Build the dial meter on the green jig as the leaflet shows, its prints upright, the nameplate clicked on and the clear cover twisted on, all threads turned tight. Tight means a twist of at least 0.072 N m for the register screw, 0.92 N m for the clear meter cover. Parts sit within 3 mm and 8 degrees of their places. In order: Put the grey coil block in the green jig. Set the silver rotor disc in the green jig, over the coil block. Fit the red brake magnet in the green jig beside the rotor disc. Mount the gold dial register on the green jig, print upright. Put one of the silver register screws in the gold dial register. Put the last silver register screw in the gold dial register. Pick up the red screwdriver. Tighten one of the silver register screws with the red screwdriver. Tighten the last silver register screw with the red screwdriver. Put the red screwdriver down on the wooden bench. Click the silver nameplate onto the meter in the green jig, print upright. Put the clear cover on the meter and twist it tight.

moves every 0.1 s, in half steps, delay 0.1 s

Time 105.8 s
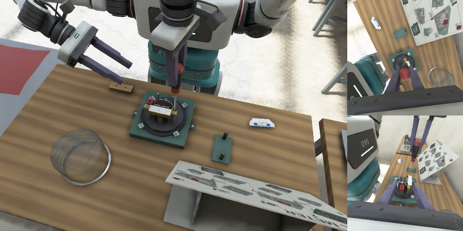C556 R467619366580556480475500403056e376598444 L503606350500600500458500409029e575537373

hold
hold
L500508500
L499514502500504500500
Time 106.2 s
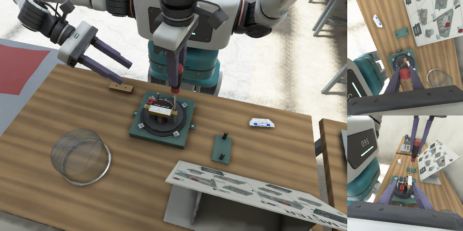C556 R467619366580556480475500403056e376598444 L503606350500600500458500409029e575537373

L500510500500526500500
L500508500500552500500
L501508498500584500500
L501508498500608500500
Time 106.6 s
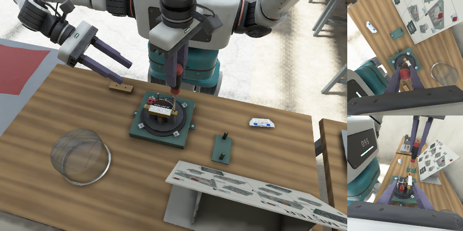C556 R467619367580556479475500403056e376598444 L503607350500600500428500430029e576540369

L500508497501618498500
L500508497501620498500
L501508498500620500500
L501508498500620500500e503534467
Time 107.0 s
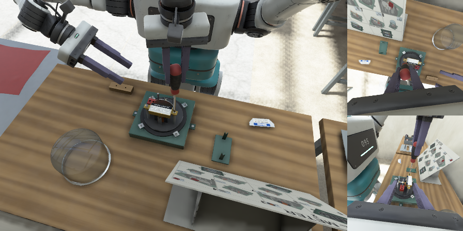C556 R467619367580556479475500403056e376598444 L503607350500600500401500511029e577548360

L500508497500622500500e499532469
L500508497501622498500e498534468
L500508500500620500500e496536469
L500508500500620500500e495536471
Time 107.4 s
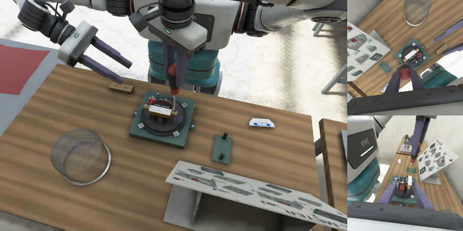C556 R467619366580556479475500403056e376598444 L503607350500600500447500585029e576555354

L500508500500620500500e494536472
L500508500500622500500e495530478
L500508500500622500500e497518488
L500508500500620500500e500506497
